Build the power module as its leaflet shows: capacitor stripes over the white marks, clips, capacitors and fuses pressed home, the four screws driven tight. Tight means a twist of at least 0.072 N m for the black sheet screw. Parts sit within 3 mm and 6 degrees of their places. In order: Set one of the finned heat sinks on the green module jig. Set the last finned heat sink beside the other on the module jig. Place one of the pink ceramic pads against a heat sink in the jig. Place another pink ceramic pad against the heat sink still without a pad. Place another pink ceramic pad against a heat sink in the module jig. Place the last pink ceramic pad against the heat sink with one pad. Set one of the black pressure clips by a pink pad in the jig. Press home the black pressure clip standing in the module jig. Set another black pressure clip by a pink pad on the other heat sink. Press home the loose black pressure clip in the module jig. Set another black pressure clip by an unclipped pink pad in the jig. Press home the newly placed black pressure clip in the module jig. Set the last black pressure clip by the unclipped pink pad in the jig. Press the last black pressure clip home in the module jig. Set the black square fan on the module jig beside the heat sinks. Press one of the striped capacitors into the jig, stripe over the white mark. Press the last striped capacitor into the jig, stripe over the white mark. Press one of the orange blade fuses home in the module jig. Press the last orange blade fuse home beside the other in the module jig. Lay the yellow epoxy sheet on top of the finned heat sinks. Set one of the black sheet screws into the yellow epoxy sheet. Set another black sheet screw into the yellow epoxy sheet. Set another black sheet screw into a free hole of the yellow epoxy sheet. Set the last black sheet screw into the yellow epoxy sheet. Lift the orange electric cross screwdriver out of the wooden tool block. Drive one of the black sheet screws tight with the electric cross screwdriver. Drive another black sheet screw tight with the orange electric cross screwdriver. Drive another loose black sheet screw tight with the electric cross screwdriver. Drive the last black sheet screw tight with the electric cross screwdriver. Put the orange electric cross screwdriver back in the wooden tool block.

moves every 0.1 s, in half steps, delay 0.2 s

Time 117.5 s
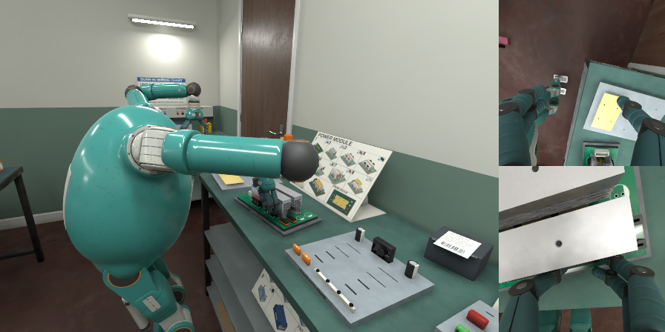C518 R521608455514599508537502407037t500472646i512529647m488522646e527539378 L433565566500600500584500554105t500562645i512439647m488439647e359515572

Rt500497500i500502500m500504501
Rt500496500i500503500m500505501
Rt500495500i500504500m500506500
Rt500493500i500505500m500510501
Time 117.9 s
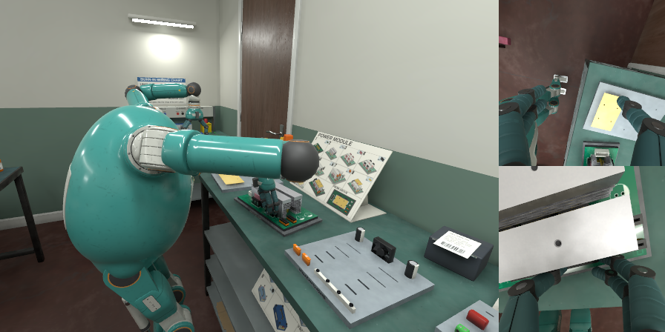C518 R521609455514599508537502407040t500470646i512531647m488523646e527539378 L433566566500600500584500554105t500562645i512439647m488439647e359515572

Rt500495500i500503500
Rt500498500
Rm500503500
R500498500
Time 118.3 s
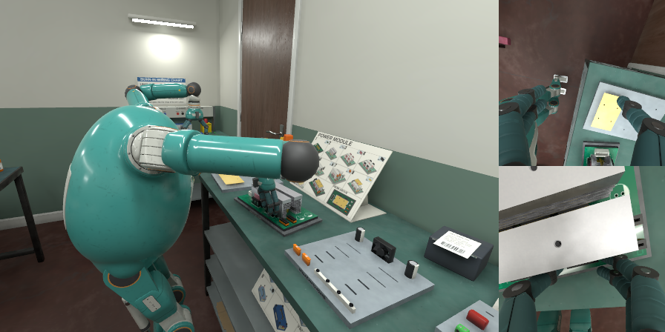C518 R521609455514599508537502407053t500464646i512535647m488531647e527539378 L433565566500600500584500554105t500562645i512439647m488439647e359515572

R500484500e499484502
R500470500m500501500
R503470497498500499500
R507476490
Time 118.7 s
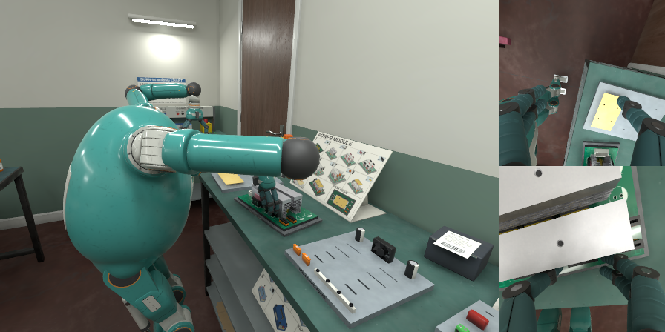C518 R521606455514599508537502407054t500464646i512535647m488534647e527538378 L433565566500600500584500554105t500562645i512439647m488439647e359516572

R512488481496500499500
R516496474495500496500
R520500468495500496500
R518502470495500496500
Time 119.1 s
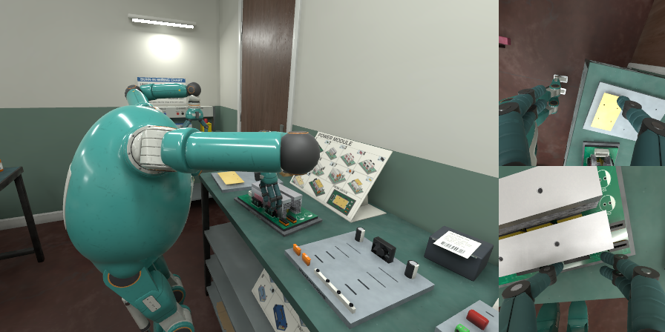C518 R523602452515599506537500407054t500464646i512535647m488535647e526534376 L433565567500600500584500554105t500562645i512439647m488439647e359515572

R514508475495500496500
R511514485
R507516492498500499500
R501516498
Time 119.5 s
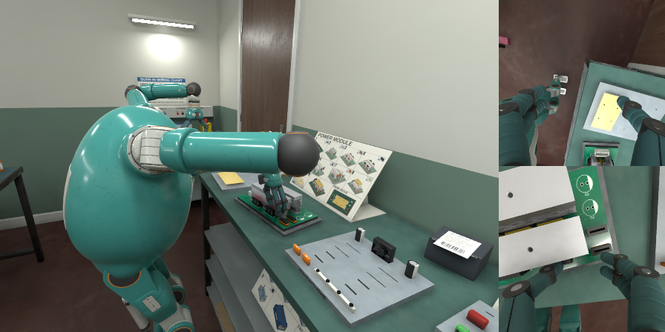C518 R526603446518598502537495407054t500464646i512535647m488535647e524533372 L433565566500600500584500554105t500562645i512439647m488439647e359515572

R501520498
R501526498
hold
R502524494
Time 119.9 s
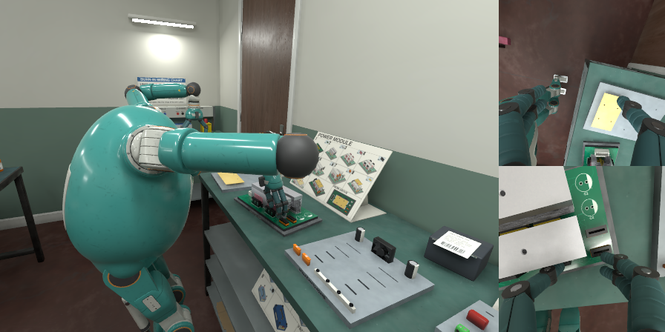C518 R527605446518598504537497407052t500466645i512535647m488535647e524534371 L433566566500600500584500554105t500562645i512439647m488439647e359515572

R502522494t500497502
R502518494t500496502
R502506494
R501494496t500496502
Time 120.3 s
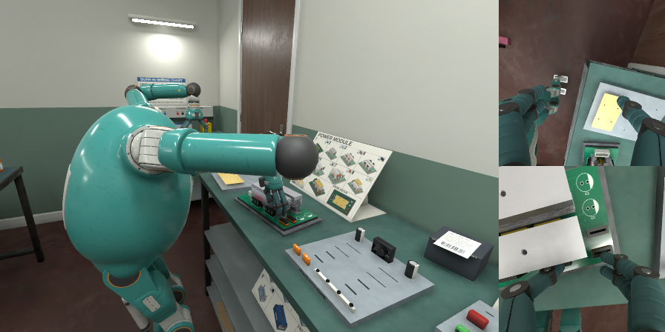C518 R527605446517598505537498407052t500466644i512535647m488535647e524535370 L433566566500600500584500554105t500562645i512439647m488439647e359515572

R501492498
Rt500499501
Rt500502500
Rt500502499
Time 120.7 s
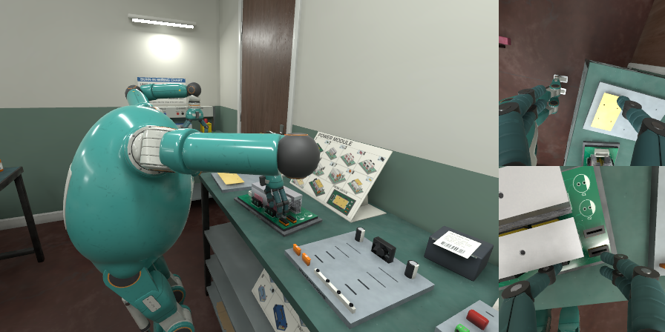C518 R527604445517598502537496407056t500462646i512535647m488535647e524534370 L433566566500600500584500554105t500562645i512439647m488439647e359516572

R500498500t500502499
R498496499
R498488499
R498474499
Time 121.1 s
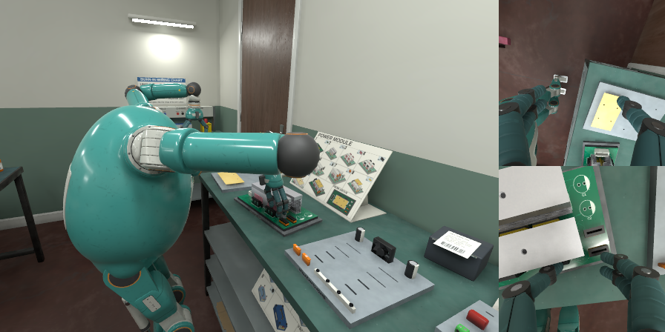C518 R527603446518598502537495407054t500464646i512535647m488535647e524534371 L433565566500600500584500554105t500562645i512439647m488439647e359516572

R498458499e495470496
R500438500
R500426500
R499436498
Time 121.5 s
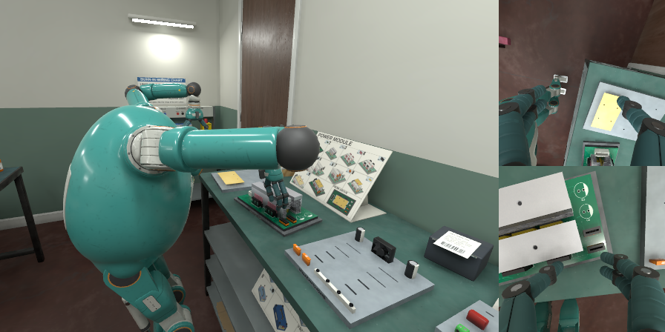C518 R527595445518598502537495407054t500464646i512535647m488535647e524530371 L433565566500600500584500554105t500562645i512439647m488439647e359515572

R500450500
R502472501
hold
hold
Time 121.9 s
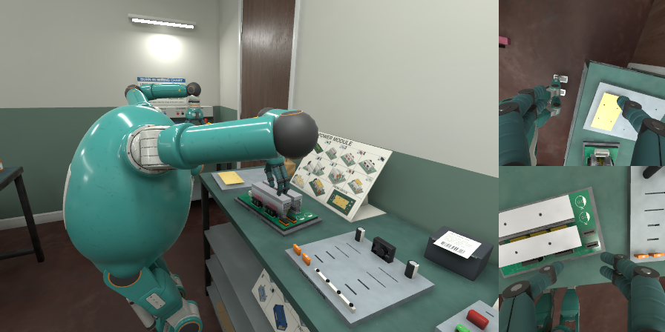C518 R527582446518598502537495407054t500464646i512535647m488535647e522523370 L433565566500600500584500554105t500562645i512439647m488439647e359515572

hold
B500498503
B499492513
B498483525
B498476534
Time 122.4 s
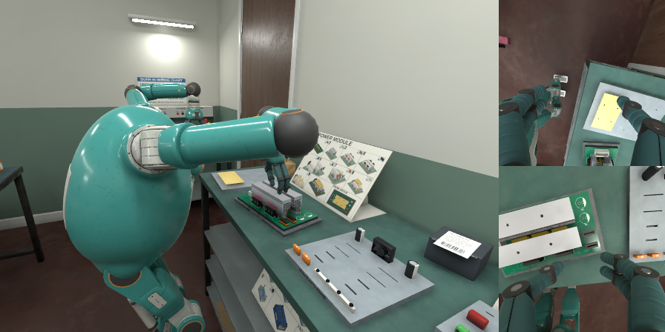C518 R527582446518598502537495407054t500464646i512535647m488535647e522523370 L432566566500600500584500555105t500562645i512439647m488439647e359515572

B498473538
B498474538
B498479531
B499487519
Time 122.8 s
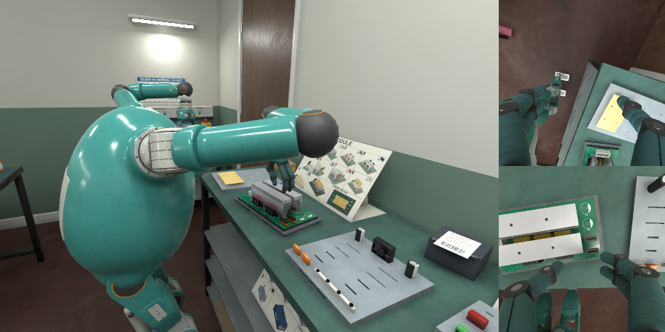C518 R530582447518598503546495411054t500464646i512535647m488535647e532523372 L425565559500600500578500562105t500562645i512439647m488439647e350515557

hold
hold
hold
hold
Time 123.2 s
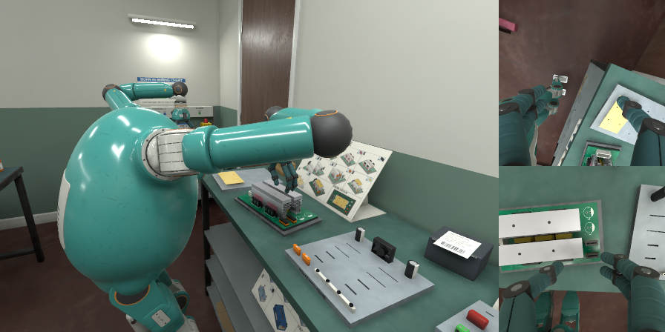C518 R532582448517598505551495414054t500464646i512535647m488535647e539523373 L420565553500600500574500567105t500562645i512439647m488439647e346515547

hold
hold
hold
hold
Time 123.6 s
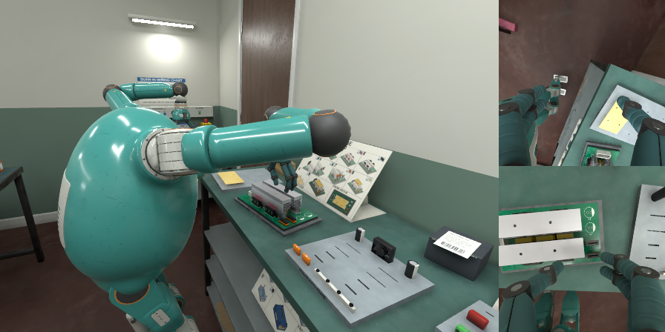C518 R532582449517598505551495414054t500464646i512535647m488535647e539523374 L420565553500600500574500567105t500562645i512439647m488439647e346515547

R517504488t500494500i500505500m500506500
R535508475499502502500t500492500i500508500m500508500
R552512461499504506500
R568516451499504506500
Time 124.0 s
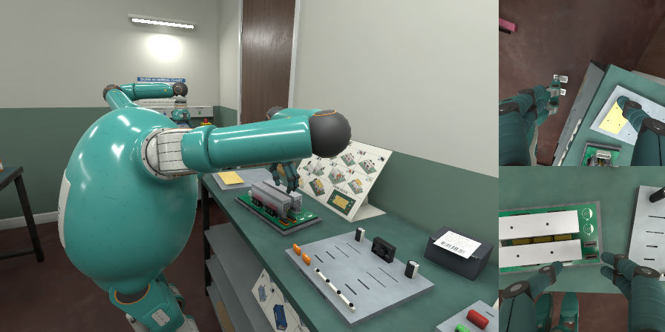C518 R534583447517598504551495414059t500462646i512537647m488537647e539523372 L420566554500600500574500567105t500562645i512439647m488439647e346515547

R584520441499504506500
R595522433499506506500
R599522430499506506500m500501500
R597522429496506507500
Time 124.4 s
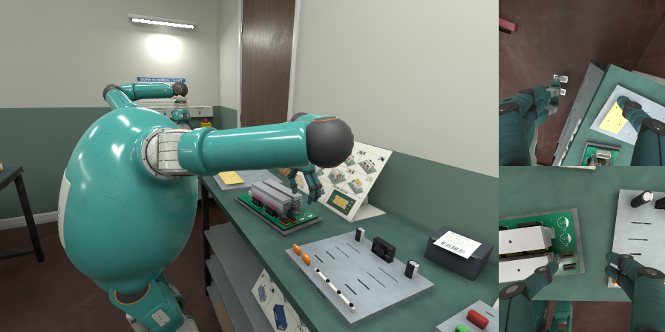C518 R550587435512599503548497412069t500456646i512543647m488542647e536525361 L420565554500600500574500567105t500562645i512439647m488439647e346515547

R599522430496506507500e493504483
R599522430497506505500e497506492
R599522430499506506500e502510501
R597522434499504506500
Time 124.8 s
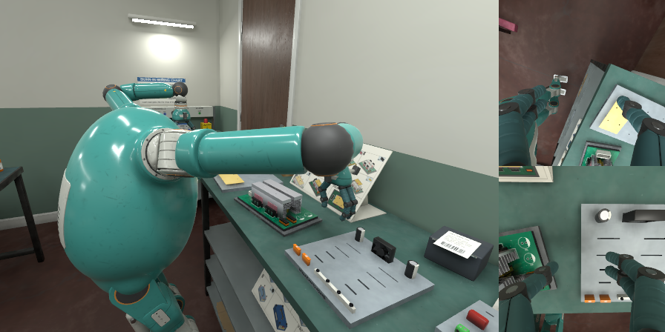C518 R572592419506600501544498410070t500456646i512543647m488543647e533526354 L420566554500600500574500567105t500562645i512439647m488439647e346515547

R587520440498504504500
R575520447498504504500
R559514457498504504500
R541510471
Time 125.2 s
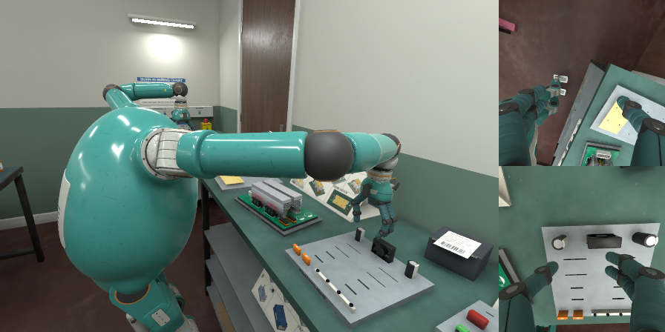C518 R592596405501600500541499409070t500456646i512543647m488543647e534530356 L420566554500600500574500567105t500562645i512439647m488439647e346515547

R522506486
R506502496498500499500
hold
hold
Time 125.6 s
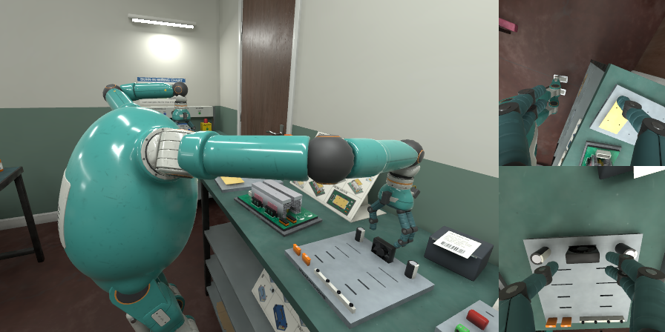C518 R600598399499600499539500408070t500456646i512543647m488543647e537533360 L420565554500600500574500567105t500562645i512439647m488439647e346515547

R502512501t500501500m500499500
R503526499i500499500
R500530500
R500526500
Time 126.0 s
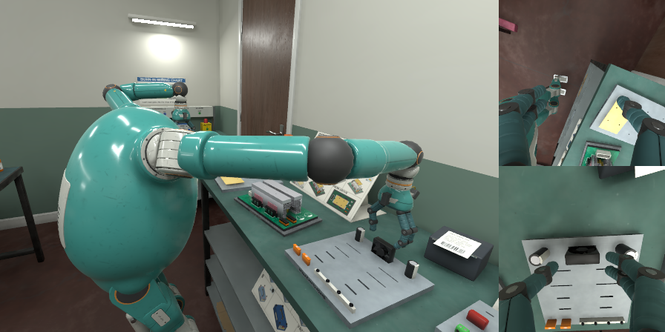C518 R600599399499600499539499408070t500456646i512543647m488543647e537533361 L420565554500600500574500567105t500562645i512439647m488439647e346515547

R500520500
R501516498500502500500
hold
R500502500
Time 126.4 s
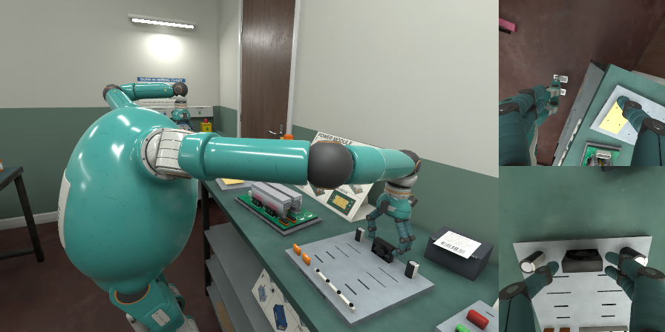C518 R600605399499600498540499408068t500457646i512542647m488542647e537536361 L420565554500600500574500567105t500562645i512439647m488439647e346515547

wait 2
Rt500504500i500496500m500496500
Rt500505500m500495500
Rt500505500i500495500m500495500
Rt500505500i500495500m500495500
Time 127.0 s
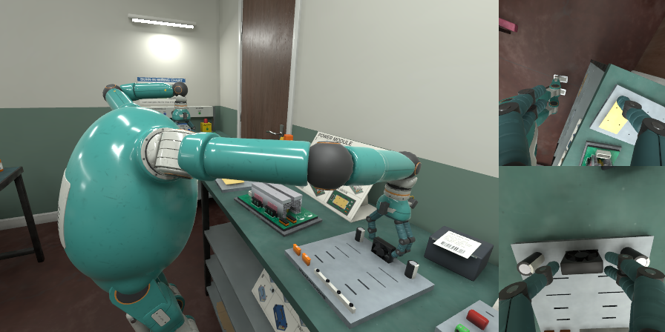C518 R600606399499600499539499408065t500458646i512541647m488541647e537536361 L420565554500600500574500567105t500562645i512439647m488439647e346515547

Rt500502500i500499500m500499500
Rt500507499i500495499m500495499
Rt500513497i500490498m500490498
Rt500517496i500487497m500487497
R500496500i500488498m500488498
R500478500t500516497i500487498m500487498
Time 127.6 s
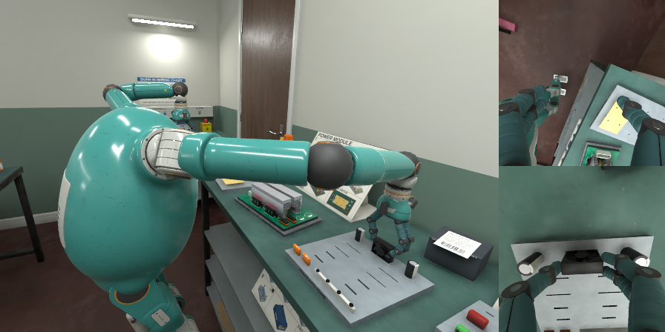C518 R600606399499600499539499408056t500463645i512536647m488536646e537536361 L420565554500600500574500567105t500562645i512439647m488439647e346515547

R500456500t500515497i500489498m500488498
R497434501t500514498m500489499
R495424506t500513498i500490499
R483432521500504500500t500512498m500490499
